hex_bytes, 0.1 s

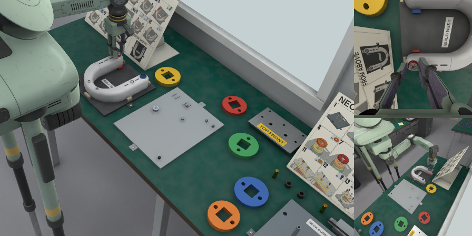R -128 1017 1297, 0 100 0, -73 0 -68, 30. Base. Camera 1093, 7 73 68, 99 -10 0

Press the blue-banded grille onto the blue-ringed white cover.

8CD81B7BE800800800C01800800800
